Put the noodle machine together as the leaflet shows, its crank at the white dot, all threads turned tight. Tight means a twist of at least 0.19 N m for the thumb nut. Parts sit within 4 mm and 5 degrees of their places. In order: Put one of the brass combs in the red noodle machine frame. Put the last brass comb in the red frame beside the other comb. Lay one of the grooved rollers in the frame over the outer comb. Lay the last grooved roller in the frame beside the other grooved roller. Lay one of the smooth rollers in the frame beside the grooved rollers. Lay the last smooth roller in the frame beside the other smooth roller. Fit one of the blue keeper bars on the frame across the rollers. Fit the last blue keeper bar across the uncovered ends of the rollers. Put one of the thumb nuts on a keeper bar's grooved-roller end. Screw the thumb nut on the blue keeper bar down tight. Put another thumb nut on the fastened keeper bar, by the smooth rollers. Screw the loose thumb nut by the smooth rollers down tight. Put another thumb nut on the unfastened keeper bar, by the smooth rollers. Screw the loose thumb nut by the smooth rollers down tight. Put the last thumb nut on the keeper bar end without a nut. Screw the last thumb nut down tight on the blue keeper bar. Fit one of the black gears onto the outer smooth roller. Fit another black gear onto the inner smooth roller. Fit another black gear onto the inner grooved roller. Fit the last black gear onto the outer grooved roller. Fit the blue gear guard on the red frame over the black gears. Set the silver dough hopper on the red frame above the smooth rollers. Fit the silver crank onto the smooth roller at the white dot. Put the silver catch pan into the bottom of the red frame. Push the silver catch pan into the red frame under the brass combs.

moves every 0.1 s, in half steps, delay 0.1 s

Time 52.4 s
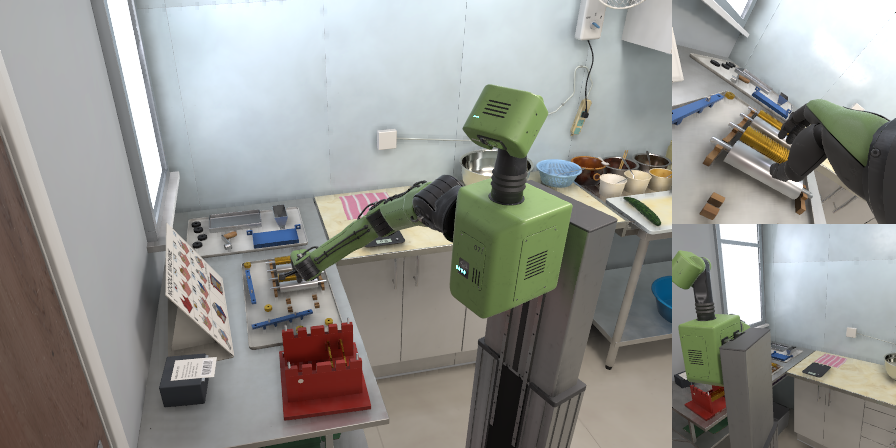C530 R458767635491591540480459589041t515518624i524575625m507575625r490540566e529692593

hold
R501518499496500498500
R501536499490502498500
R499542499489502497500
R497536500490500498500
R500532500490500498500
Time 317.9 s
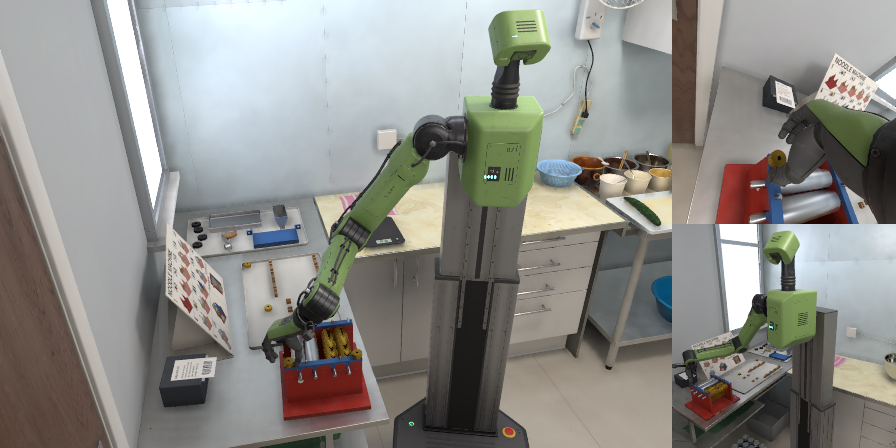C530 R461745508498600501403498523048t516511624i523574625m506574625r490540566e504692576

R517500492501460504500t500504500i500499500m500499500
R511502495500474503500t500514499i500496500m500496499r500500498
Rt499506500m500495500r500500501
Rt499505500i500496500m500496500r500500501
R501500499500500500500t500504500i500496500m500496500
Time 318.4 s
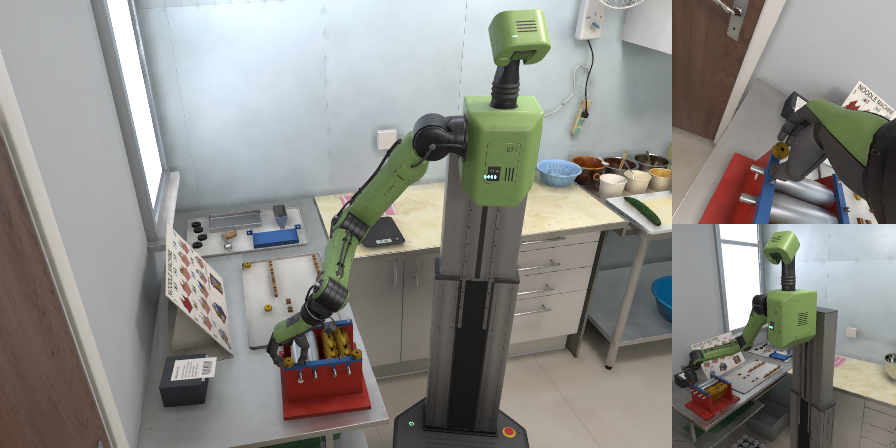C530 R464745507496600501400496497033t515520624i523569625m506567625r490540565e504692581

Ri500496500m500496500
Rt500505500i500496500m500496500
Rt500504500i500496500m500501500
Rt500504500i500501500
Rt500504500
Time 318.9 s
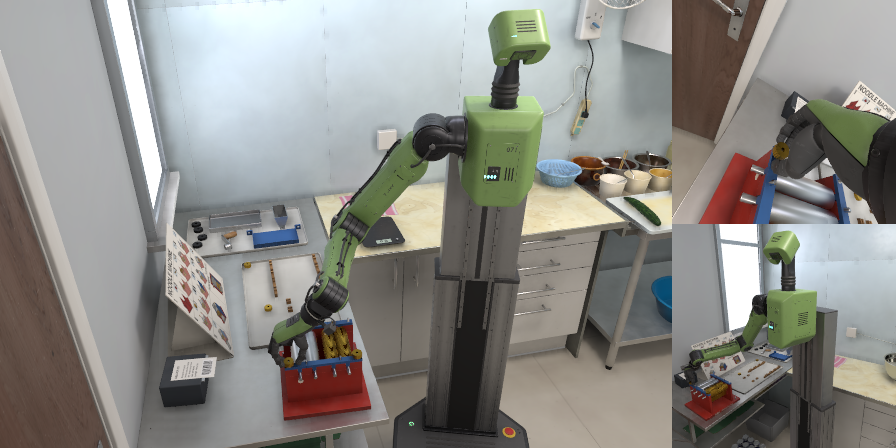C530 R464745507496600501400496497024t515526624i524564625m506565625r490540566e504692581

Rt500504500
Rt500504500
Rt500504500
Rt500504500
Rt500507498i500496499m500497499r500500499
Rt501518494i499491498m499491497r500500497
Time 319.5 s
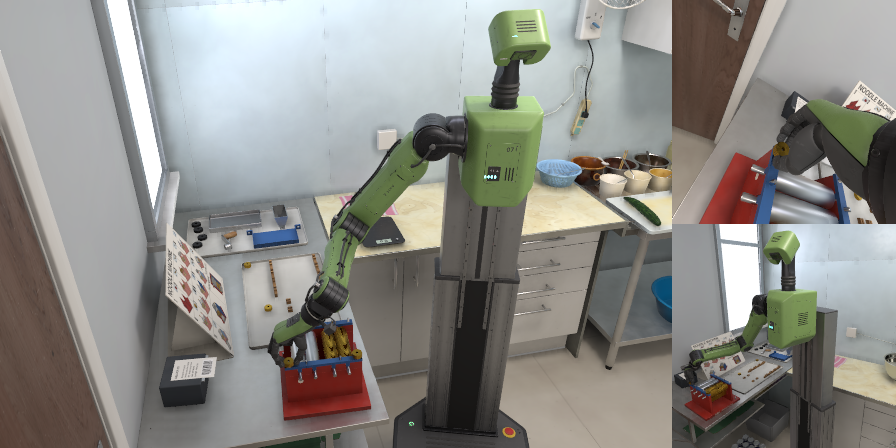C530 R464745507496600501400496497020t516531624i524566625m506567625r490540566e504692581

Rt503529487i498485495m499485494
Rt503529487r500500497
Rt503529487i498485495m500486494r500500497
Rr500500497
Rr500500497
Rr500500497
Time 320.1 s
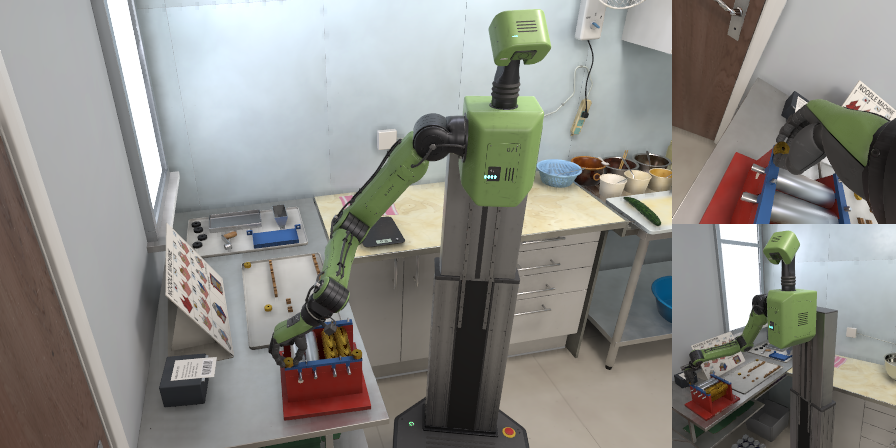C530 R464745507496600501400496497016t516533624i524564625m506564624r490541561e504692581

R499498499500504500500
R499500499499512499500r500501497
R497500500497520497500
R497498500499528496500
R497500500499532496500r500501499
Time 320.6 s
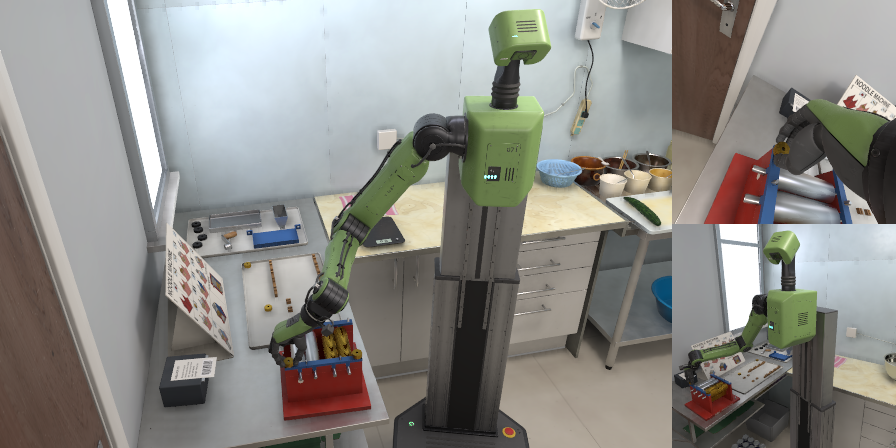C530 R464745507498600500400498508016t515533624i524563625m506564624r490541557e505693577

R497500500499536496500
R499498501499538496500
R499498501499538496500
R499500501497536497500
R500500503499536499500t507530487r500501500
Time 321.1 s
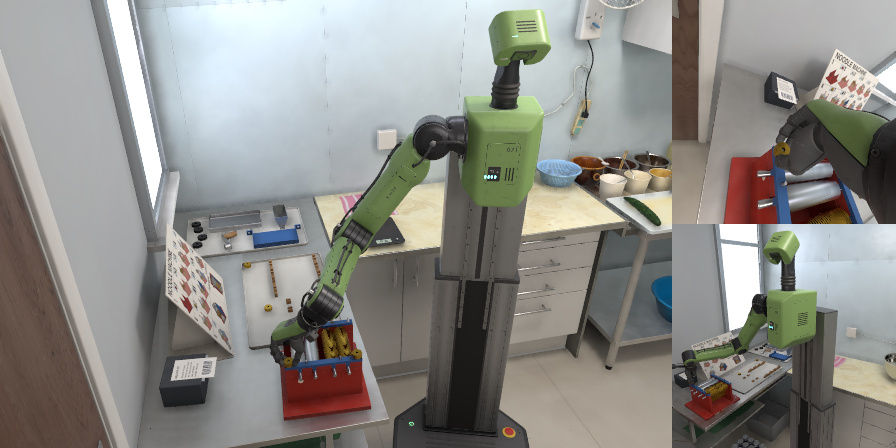C530 R463745506502600499408502540016t512533624i524562625m506564624r490542556e506693568

R501498501500536497500
R501498501500538497500
R501498501501536499500t509530487
R501498501500534500500
R501498501500530500500
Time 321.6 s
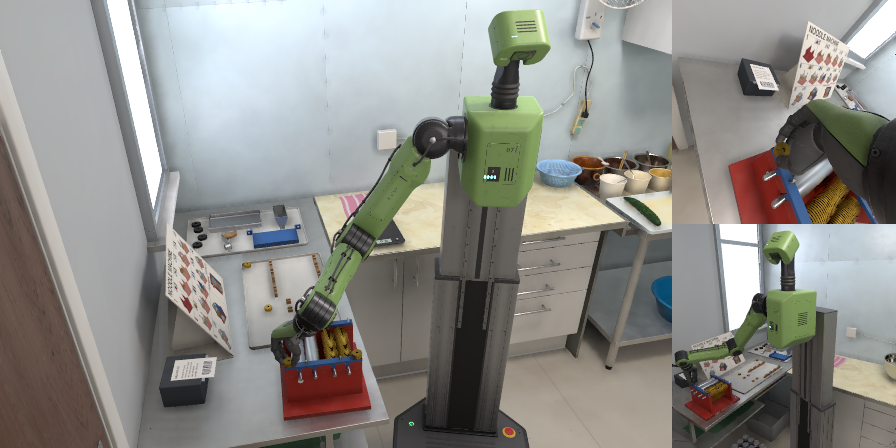C530 R463745506502600498427503568015t512533624i524562624m507564624r490543556e508692559

R501498501500526500500t510531486
R501498501501518499500
hold
R501498501500502500500t512531486
hold
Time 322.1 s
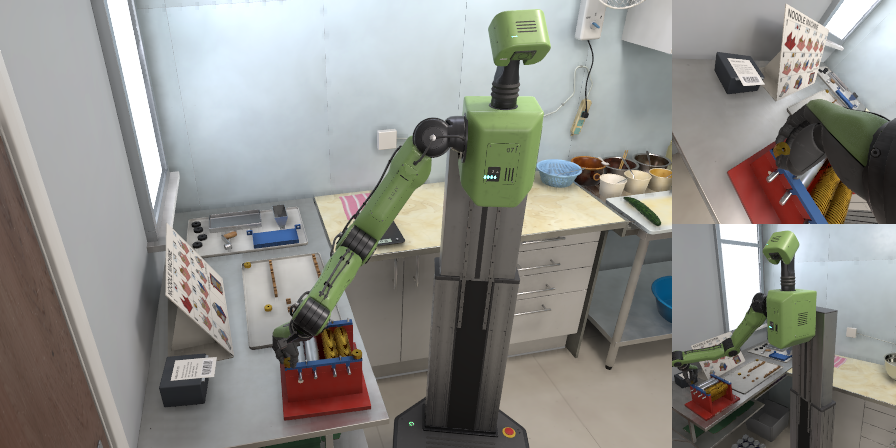C530 R463745506502600498438503579015t512533624i524562624m507564624r490543556e508691555

hold
Rt506516495i498494498m499493498
Rt499500500i500499500m500500501
Rt499499500i500501500m500501500
Rt500498500i500503500m500503500
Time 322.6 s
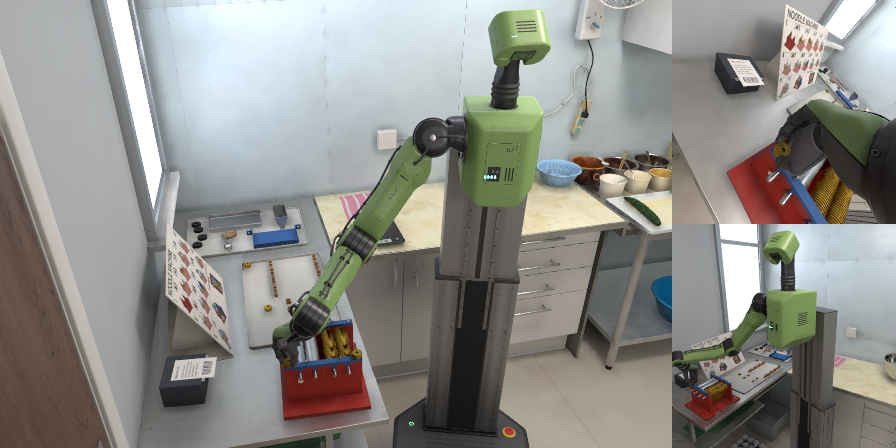C530 R463745506502600498438503579019t511530624i525563625m506565625r490543556e508691555

R503500500t501498499i500504500m500504499
Rt502493499i500507500m500506500r500499502
Rt503493500i499507500m500503500r500498506
Rt502495501i499503501r500497507
R500500500500492500500t502499501r500498506
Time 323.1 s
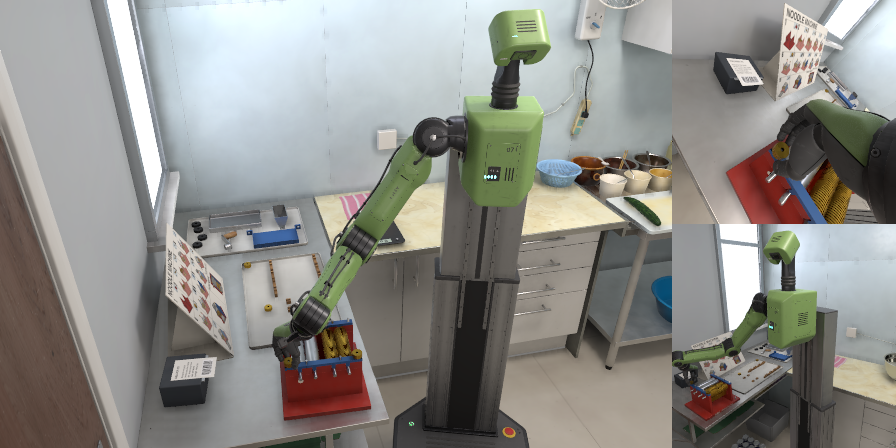C530 R463745507502600498438503579033t514523624i524571625m506570625r490541561e508691555

R500500500499480499500r500499504
R500500500499464499500r500500503
R500498500499450501500
R501498501500440503500
R501500501501434504500
